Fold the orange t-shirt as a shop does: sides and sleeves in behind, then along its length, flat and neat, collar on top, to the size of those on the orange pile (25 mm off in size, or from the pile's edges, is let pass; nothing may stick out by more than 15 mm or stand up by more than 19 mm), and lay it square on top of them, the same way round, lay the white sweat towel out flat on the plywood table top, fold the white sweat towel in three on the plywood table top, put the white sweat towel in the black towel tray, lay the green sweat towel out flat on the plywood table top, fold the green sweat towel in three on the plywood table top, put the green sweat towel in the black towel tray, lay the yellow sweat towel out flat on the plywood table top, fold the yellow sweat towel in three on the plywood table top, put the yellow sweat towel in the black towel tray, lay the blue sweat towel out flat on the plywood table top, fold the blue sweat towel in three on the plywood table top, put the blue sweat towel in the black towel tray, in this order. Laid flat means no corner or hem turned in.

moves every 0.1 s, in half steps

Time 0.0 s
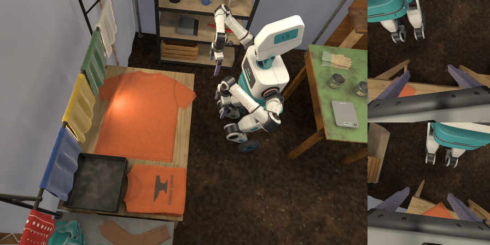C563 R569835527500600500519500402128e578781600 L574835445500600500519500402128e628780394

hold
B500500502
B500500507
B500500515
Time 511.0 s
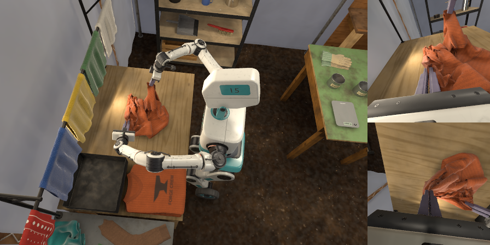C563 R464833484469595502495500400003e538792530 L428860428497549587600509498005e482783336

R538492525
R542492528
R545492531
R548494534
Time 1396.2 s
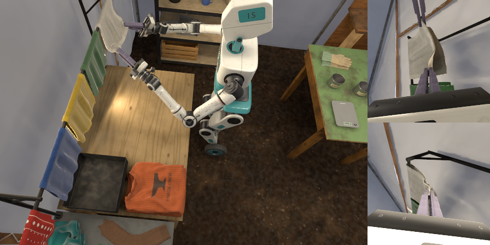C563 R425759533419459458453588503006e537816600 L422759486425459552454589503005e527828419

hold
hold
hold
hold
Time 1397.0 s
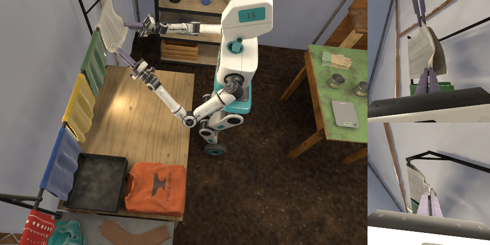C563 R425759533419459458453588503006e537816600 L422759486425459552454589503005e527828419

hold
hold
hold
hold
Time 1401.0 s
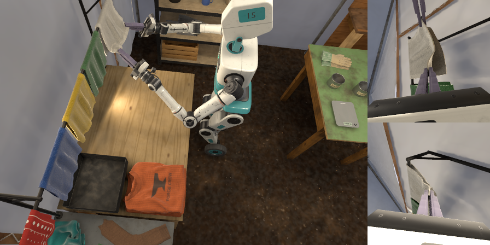C563 R426760533419459458454589503006e538817601 L424760486425459552454589503005e527829419

R519510499501500497500 L518510501499500498500
R521510498 L520510501501500497500
R523510499499500498500 L522512500501500497495
R523516497499500496500 L523512497
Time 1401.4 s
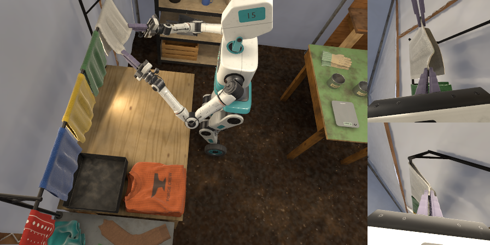C563 R431761533418460458455589503006e540817604 L428762486424460552455589503005e530834420

R523518497 L523512499499500498500
R523524497500498496500 L523512499
R524514501501500497495e513496523 L522512500499500498500
R521510498501500497500 L521510498
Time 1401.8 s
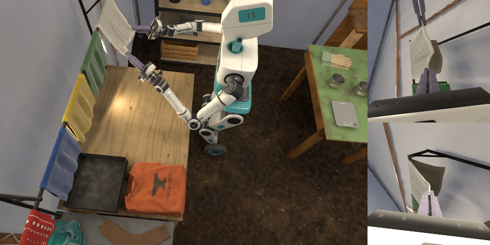C563 R436765533418462458457590503005e543818608 L433765486424461552456590503003e534838421

R518508497 L519510499499500498500
R516508498499500498500 L515508500
R513506499499500498500 L513506499501500497500
R506504500
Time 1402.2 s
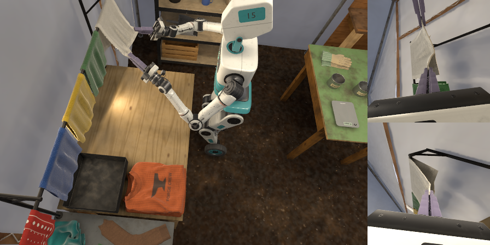C563 R439766533417463458458591503003e545818610 L437766486423462551457590503003e537841421

L503502501
R500502500
hold
hold
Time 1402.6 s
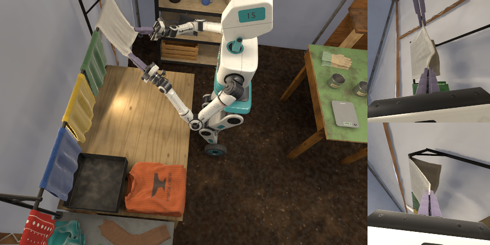C563 R439767533417463458458591502003e545819610 L437766486423462551457590503003e537841421

hold
hold
hold
hold
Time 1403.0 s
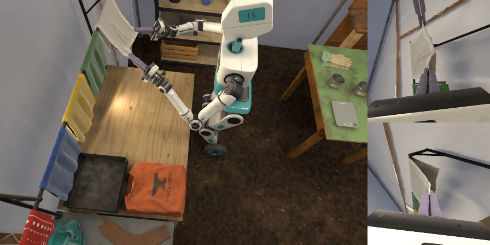C563 R439767533417463458458591502003e545819610 L437766486423462552457590503003e537841421

hold
hold
hold
hold
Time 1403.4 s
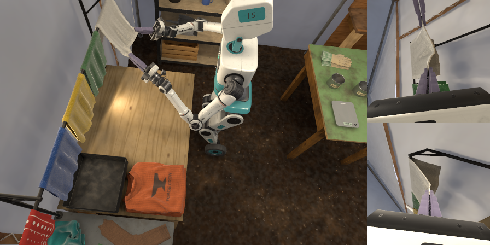C563 R439766533417463458458591502003e545819610 L437766486423462552457590503003e537841421

hold
hold
hold
hold
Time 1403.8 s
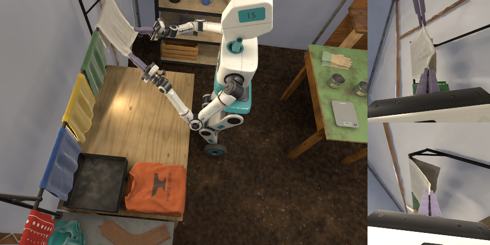C563 R439766533417463458458591502003e545819610 L437766486423462552457590503003e537841421

hold
hold
hold
hold
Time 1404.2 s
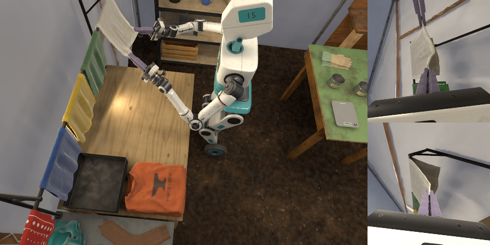C563 R439766533417463458458591502003e545819610 L437766486423462552457590503003e537841421

hold
hold
hold
hold
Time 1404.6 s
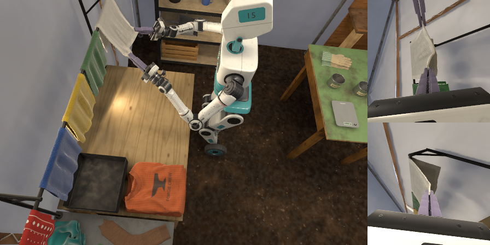C563 R439766533417463458458591502003e545819610 L437766486423462552457590503003e537841421

hold
hold
hold
hold
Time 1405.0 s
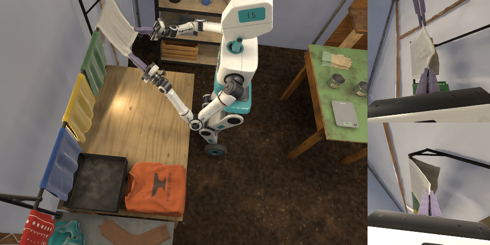C563 R439766533417463458458591502003e545819610 L437766486423462552457590503003e537841421

hold
hold
hold
hold
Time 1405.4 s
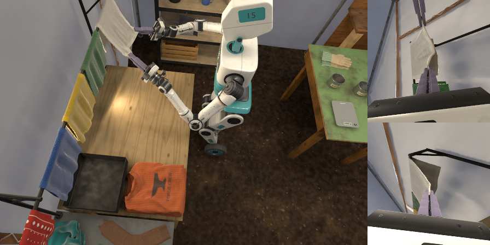C563 R439766533417463458458591502003e545819610 L437766486423462552457590503003e537841421

hold
hold
hold
hold
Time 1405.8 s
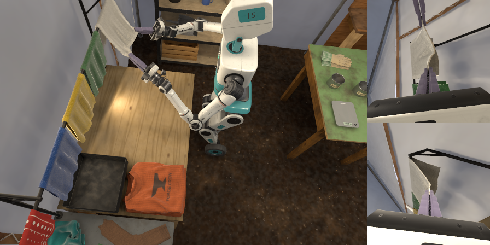C563 R439766533417463458458591502003e545819610 L437766486423462552457590503003e537841421

hold
hold
hold
hold
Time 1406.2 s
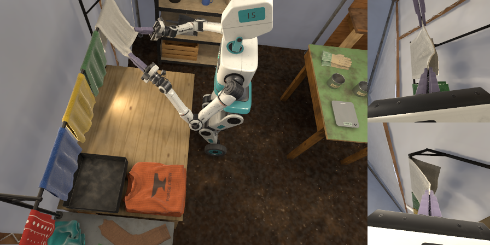C563 R439766533417463458458591502003e545819610 L437766486423462552457590503003e537841421

hold
hold
hold
hold
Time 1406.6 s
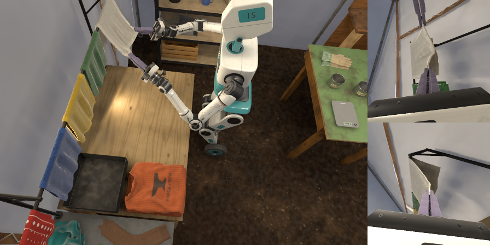C563 R439766533417463458458591502003e545819610 L437766486423462552457590503003e537841421

hold
hold
hold
hold
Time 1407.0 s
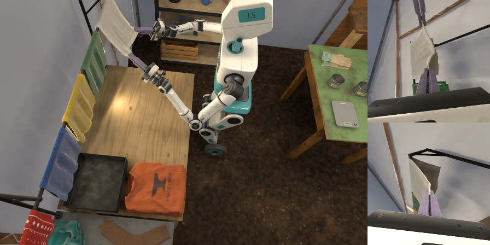C563 R439766533417463458458591502003e545819610 L437766486423462552457590503003e537841421

hold
hold
R502494499500500494500 L501496497500500494500
R506490498499500487500 L503492497499500487500
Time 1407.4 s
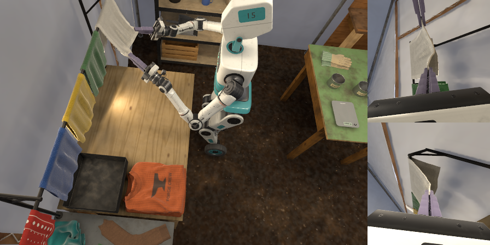C563 R440766533416465458460592502003e545817611 L437766486422465552460592503003e537841422

R507488497499498481500 L507488495498500484500
R506488498500498478500 L507488495498500479500
R507486497500500478500 L509486494497500477500
R511486496499500477500 L509484494497502477500
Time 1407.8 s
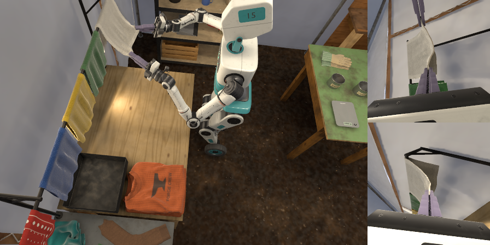C563 R441763532412477458474597501003e544803617 L439763485418477552474597501003e533838423

R513484495498498475500 L511482496498502475500
R513482495500498472500 L513480495498500473500
R516480496500498472500 L517478493498500473500
R517478495499498470500 L517478495498500473500
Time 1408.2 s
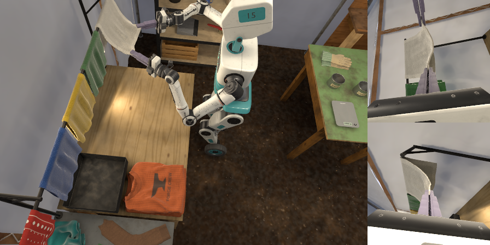C563 R445759531410494457494600500003e544787620 L442759483415494553494600500003e526830423

R517478495499500470500 L517478495499502470500
R518476497499500470500 L518478497499502470500e463436509
R522476495499500470500 L520476496497500471500
R524476495499500470500 L523476497497498471500
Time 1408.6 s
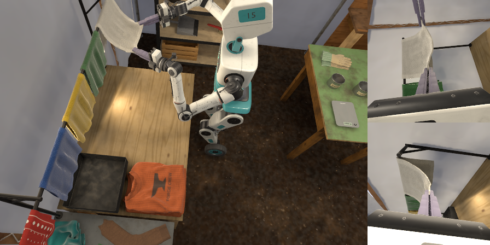C563 R449753530411514457515599499003e546772619 L446753483416513553515599499003e518816424

R525476497499500470500 L523476497497498471500
R525476497497500471500 L525476498498500473500
R525476497498500473500 L525476498498500475500
R525476497498502475500 L525476497498498475500
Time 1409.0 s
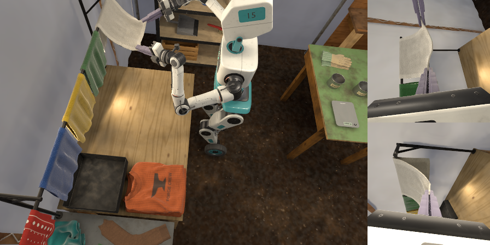C563 R454748530415531457535594498003e546763616 L451748482420530552534594498003e513801425

R525478497500502478500e504460483 L523476499497498477500e490434502
R523480497499500481500 L523478499498500479500e497438488
R521482498499500481500 L521482498500500483500e499446487
R516484498500500483500e497488486 L516486498498500486500e500456496
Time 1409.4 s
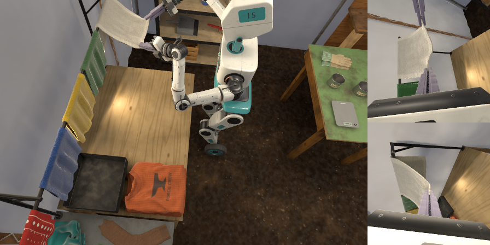C563 R459744529420542457548588497003e546755613 L456744482425542551548588497003e512788424

R510490498e501486491 L510492498499500492500e500474500
hold
L500500500
R498502501499500498500
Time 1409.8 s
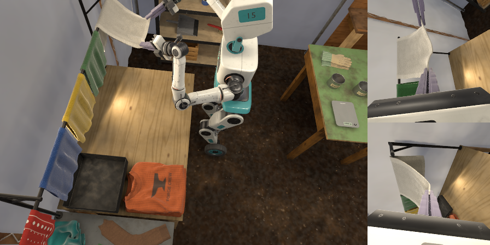C563 R460743529421544457550587498003e547754611 L457743482426544551550587497003e512785424

hold
R500500500
hold
B495500500
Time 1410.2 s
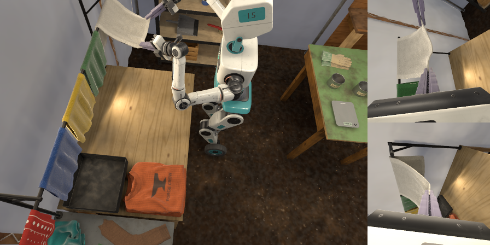C563 R460743529421545457550586497003e546754611 L457743482426544551549587497003e512785424

B482500500
B466500500
L510494498500500500500 B457500500
B458500500
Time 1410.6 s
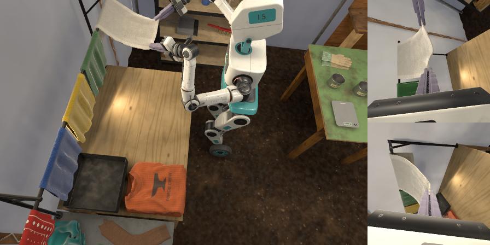C563 R475742527421544457550587497003e559754610 L472742480426544551549587497003e524785423

B469500500
B485500500
hold
hold
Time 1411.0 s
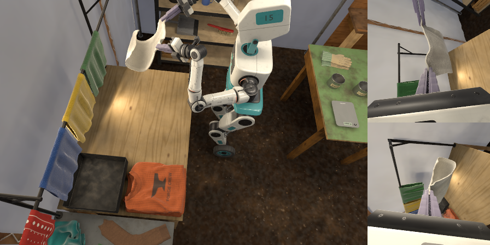C563 R480743527421544457550586497003e567754609 L478743479426544551550587497003e533784422

hold
hold
hold
hold
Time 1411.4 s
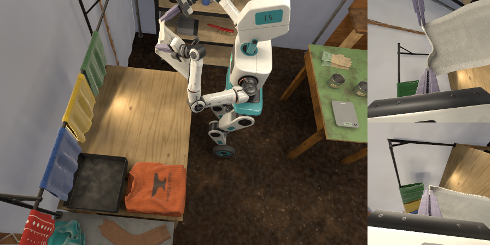C563 R480743527421544457550586497003e567754609 L477743479426544551550587497003e532784422

hold
hold
hold
hold
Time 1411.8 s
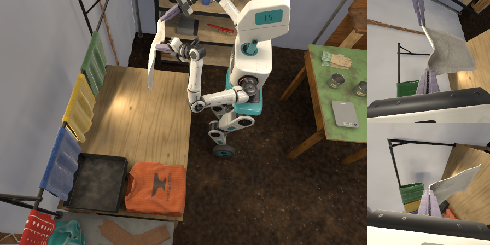C563 R480743527421544457550586497003e567754609 L477743479426544551550587497003e532784422

hold
hold
hold
hold
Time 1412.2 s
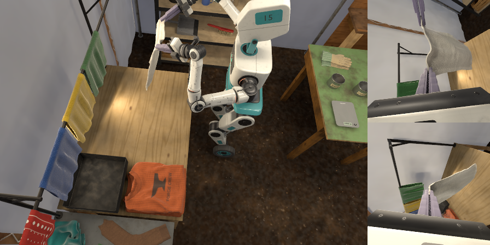C563 R480743527421544457550586497003e567754609 L477743479426544551550587497003e532784422

hold
hold
hold
hold
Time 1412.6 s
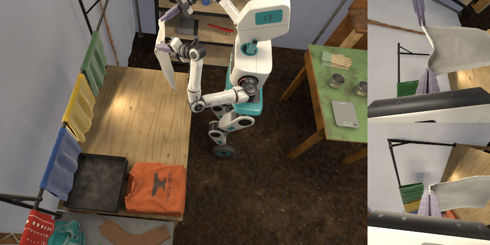C563 R480743527421544457550586497003e567754609 L477743479426544551550587497003e532784422

hold
hold
hold
hold
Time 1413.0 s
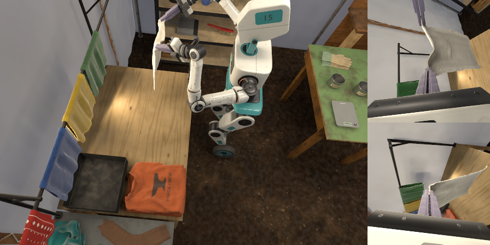C563 R480743527421544457550586497003e567754609 L477743479426544551550587497003e532784422

hold
hold
hold
hold
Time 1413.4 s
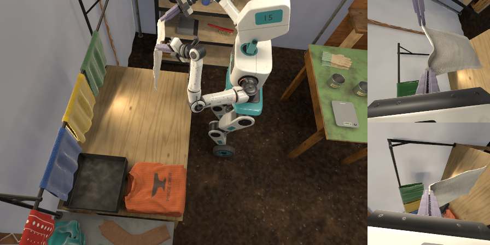C563 R480743527421544457550586497003e567754609 L477743479426544551550587497003e532784422

hold
hold
hold
hold
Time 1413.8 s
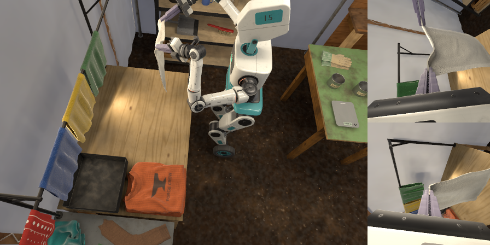C563 R480743527421544457550586497003e567754609 L477743479426544551550587497003e532784422

hold
hold
hold
hold
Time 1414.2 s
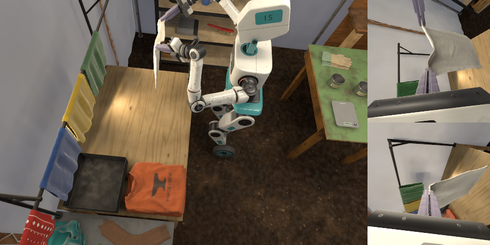C563 R480743527421544457550586497003e567754609 L477743479426544551550587497003e532784422

hold
hold
hold
hold
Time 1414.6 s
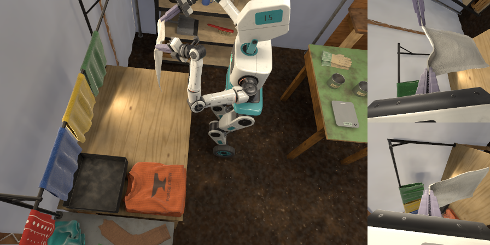C563 R480743527421544457550586497003e567754609 L477743479426544551550587497003e532784422

hold
hold
hold
hold
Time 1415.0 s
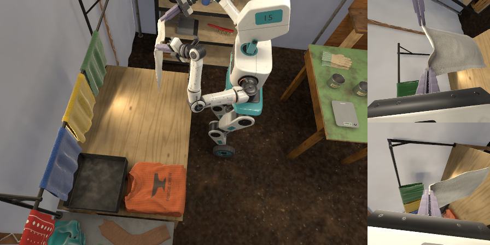C563 R480743527421544457550586497003e567754609 L477743479426544551550587497003e532784422

hold
hold
hold
hold
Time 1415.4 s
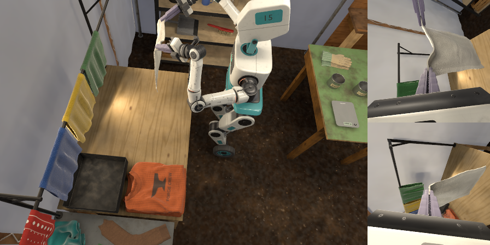C563 R480743527421544457550586497003e567754609 L477743479426544551550587497003e532784422

hold
hold
hold
hold
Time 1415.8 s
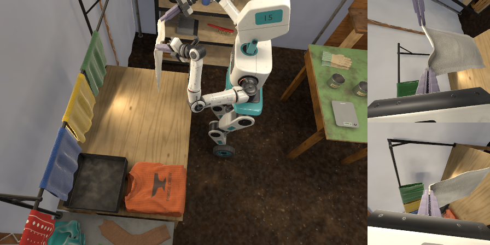C563 R480743527421544457550586497003e567754609 L477743479426544551550587497003e532784422

hold
hold
hold
hold
